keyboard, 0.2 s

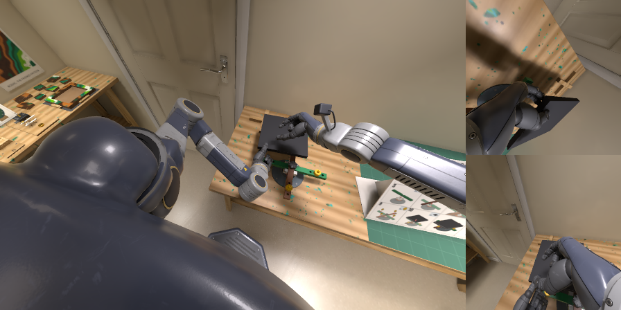R 165 406 356, -65 72 22, 32 0 95, 23, tips 15 20 124, 15 74 125, 6 43 74, -10 40 66, -21 39 60. L 136 516 374, 48 -14 86, 7 -98 -20, 12, tips 18 -44 122, 24 -73 126, 6 -69 127, -10 -42 60, -21 -40 55. Base. Head 34 57. Camera 678, 0 84 54, 100 0 0

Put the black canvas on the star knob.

R> r1 L> d13 r6 s45 e1 x12
